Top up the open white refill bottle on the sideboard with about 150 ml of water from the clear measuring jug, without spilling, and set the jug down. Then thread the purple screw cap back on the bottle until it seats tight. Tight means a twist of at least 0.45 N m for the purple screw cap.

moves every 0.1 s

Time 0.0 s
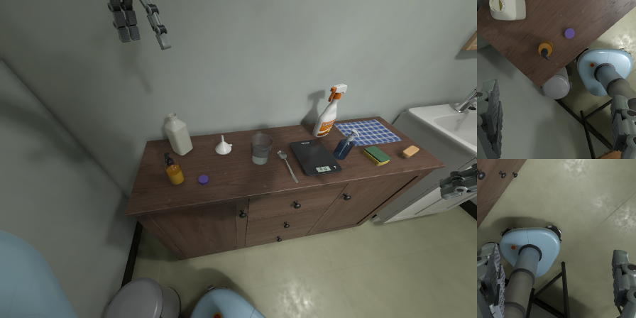C546 R613570288501600500581500441104e569540227 L449523363500600501582500442104e394431317

hold
L500499501
L498498506501500499500
L495497514504501497500
L492496523506502495500
R499499499 L487496532508503494500
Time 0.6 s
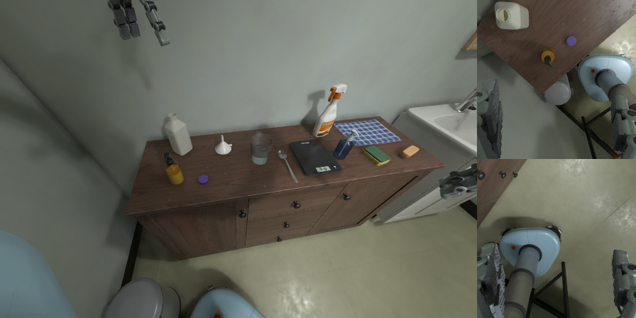C546 R613570288501600500581500441104e568540227 L448522368504600505581500441104e390435317

L482495539510503494500
L476497544511502494500
L470500547512502494500
L465506548513502494500
L461513546512502495500
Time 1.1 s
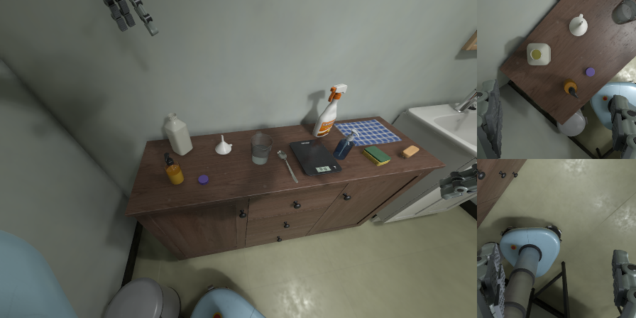C546 R613570288501600500581500441104e569540227 L435521391516596523578502437104e379455314

L459523542511501496500e491559496
Re500499500 L461533537509501498500e498563497
L467544529507501499500
L474555521504501500500
L483558515502502500500
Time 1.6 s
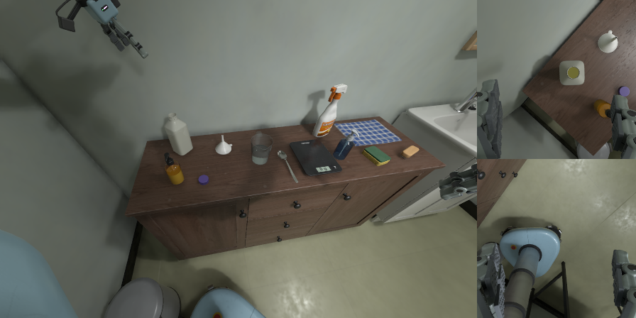C546 R613570288501600501581500441104e569540226 L417540408522591534576506435104e379487313

L493564507500504501500
L503565500498505501500
L512561496497506501500
L519555493496507501500
L521547491496507501500
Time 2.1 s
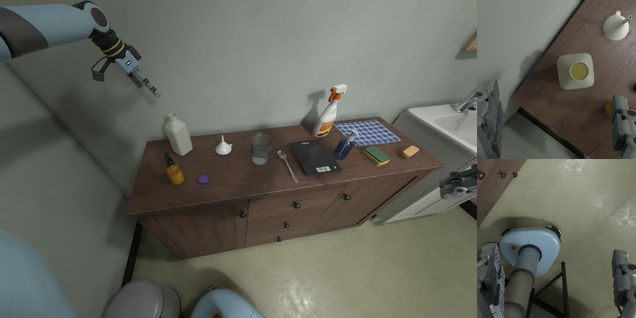C546 R613570288501600500581500441104e569540226 L419572409525593528569503428104e394512314

L521538490497506501500
L517528492498504501500
L512517494498503501500
L505508497
hold
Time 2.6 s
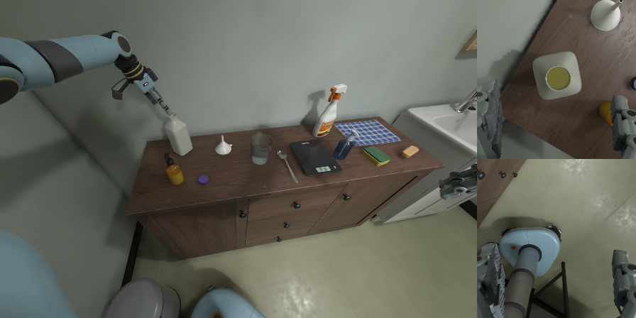C546 R613570288501600500581500441104e568540226 L426585406526594521563500423104e403519315

hold
hold
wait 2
L500499499
hold
hold
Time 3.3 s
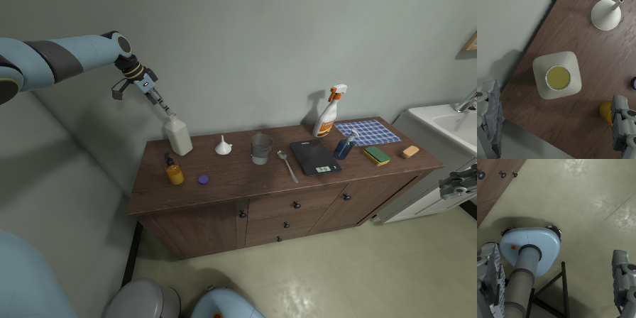C546 R613570288501600500581500441104e569540226 L426585406526594522564500423104e403519315

L500500500500500499460
L503505501500500500460
L505512501500500500460
L507520503500500500467
L507523504
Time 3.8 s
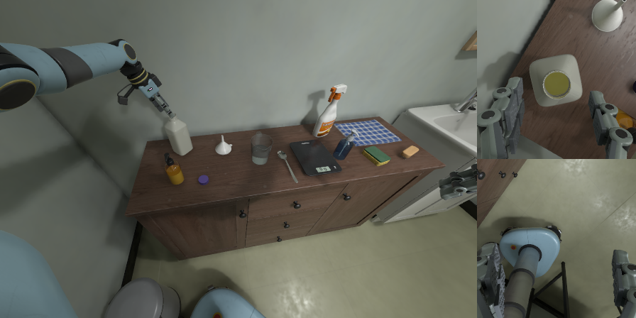C546 R613570288501600500581500441104e569540227 L428591407527594521563500423063e407521316

L506520504
L504514503
L503507501
hold
hold
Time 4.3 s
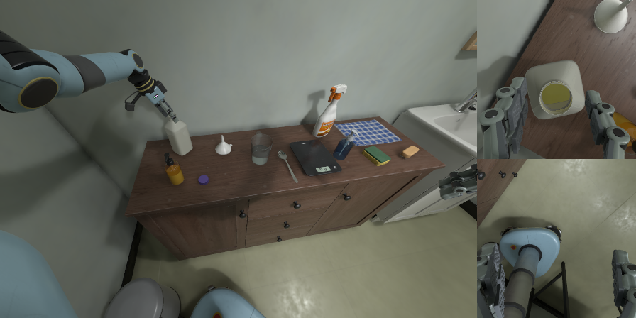C546 R613570288501600500581500441104e569540227 L430596408526594521564500423063e413522318

hold
L499499500500500500460
L500499500500500500460
L500499500500500500460
L500500499500500500460
L500500499500500500464
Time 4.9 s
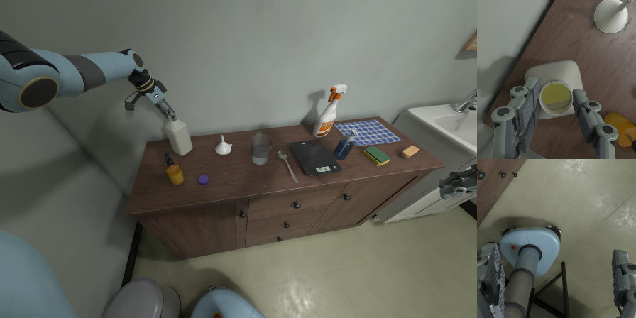C546 R613570288501600500581500441104e569540227 L430596408526594521564500423035e413522318

hold
L500499499
L500496499
L501491499
L507486498501500500500
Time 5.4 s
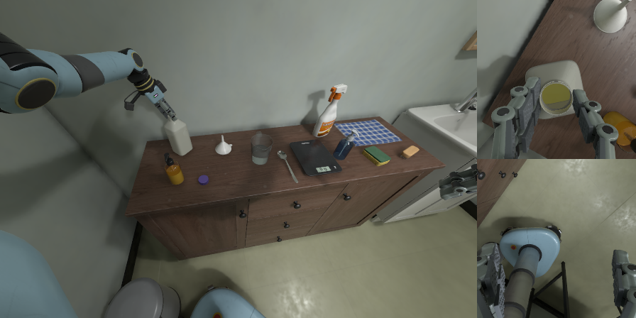C546 R613570288501600500581500441104e569540226 L430595407526594521564499423035e412522317

L513485495
L520489491
L524493490
L527497489
L526498489
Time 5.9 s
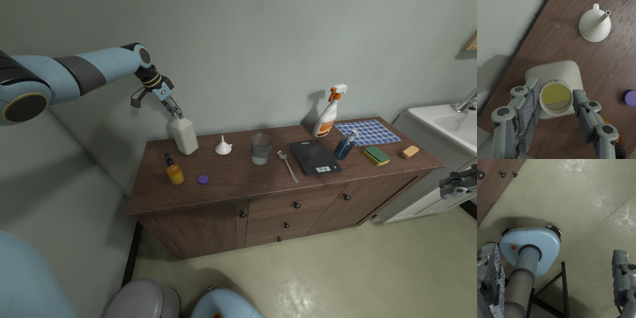C546 R613570288501600500581500441104e569540226 L439591404526594522564501423035e410526313

L525501490
L521503491
L516506493
L509509496
L504509498
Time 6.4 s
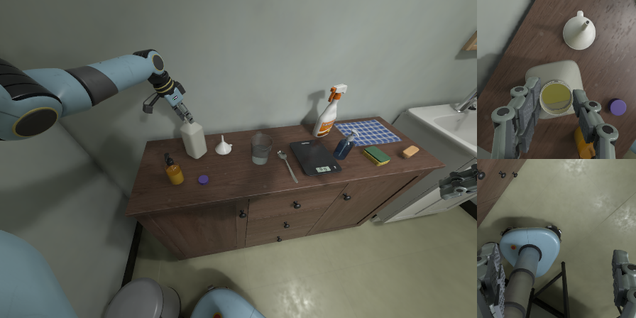C546 R613570288501600500581500441104e569540226 L450595400526594522564500423035e414530311

L501507499
hold
hold
hold
L499501499
L500498500500500500500
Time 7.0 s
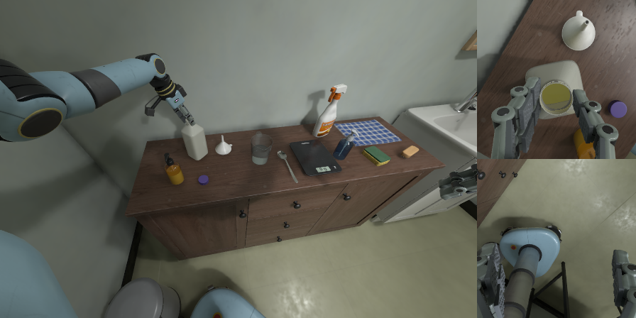C546 R613570288501600500581500441104e569540226 L450596400527594522564500423035e415530311

hold
hold
hold
L500498499
L500500499500500500515
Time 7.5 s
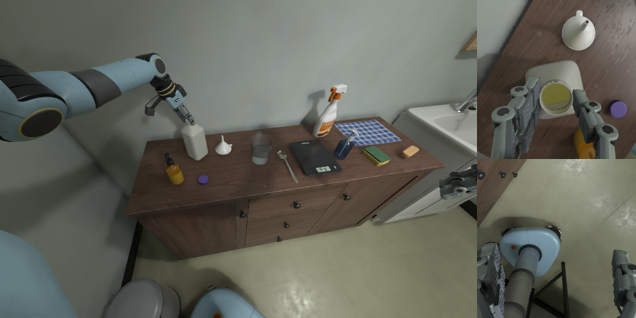C546 R613570288501600500581500441104e569540226 L450596400527594522564500423035e415530311

hold
hold
hold
L499497499
L496489497
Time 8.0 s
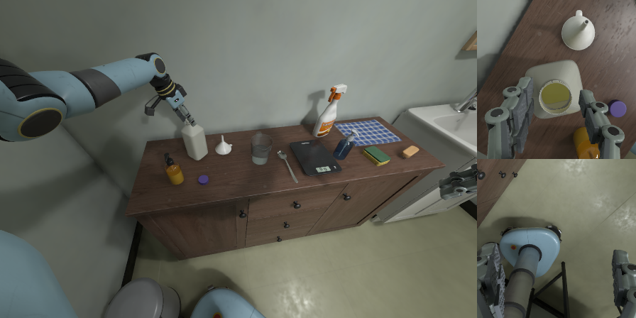C546 R613570288501600500581500441104e569540226 L450595400527594522564500423050e415530311

L496479496500501500500
L502468498500502498500
L514462503501504497500
L530464512501507495500
L542470517501510494500
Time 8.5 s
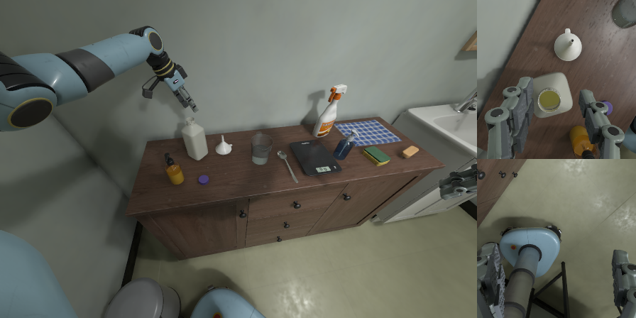C546 R613570288501600500581500441104e569540227 L458579402533592521558498418050e412527313

L548472518501511493500
L548470516501511493500
L546468514501510494500
L545466511502511494500
L545465509503511494500
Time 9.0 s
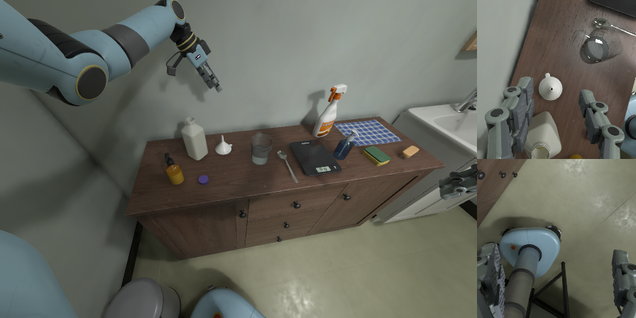C546 R613570288501600500581500441104e569540227 L479565409545588515542494409050e431522324

L544464507503511494500
L543462506503512495500
L542461504503512495500
L542459501503512495500
L539460499503512495500
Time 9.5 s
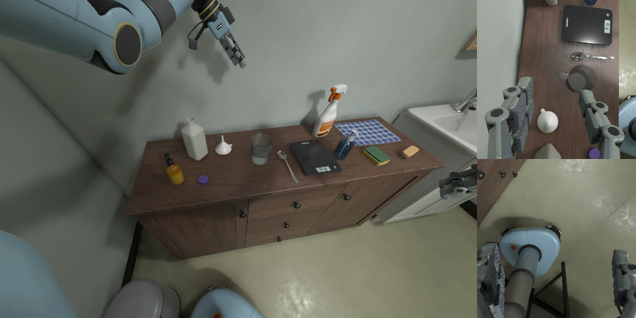C546 R613570288501600500581500441104e568540226 L504543411557582508519497402050e446513331

L534463499503511496500
L528469498503509497500
L521476498502506497500
L513483498501504498500
L506491499
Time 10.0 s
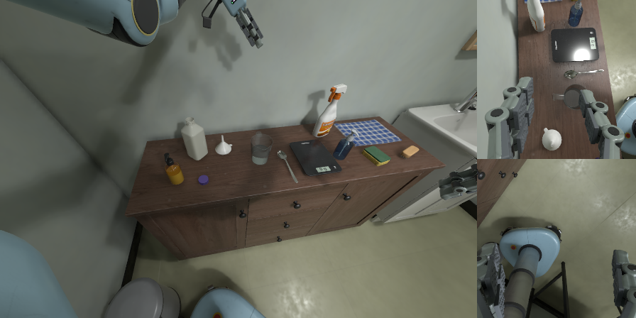C546 R613570288501600500581500441104e568540226 L516530410561579503506500400050e456504334

hold
hold
hold
R500501500 L499501499
R500504500e500504500 L500504499e500505500
R500508500e500509500 L500508500e500509500
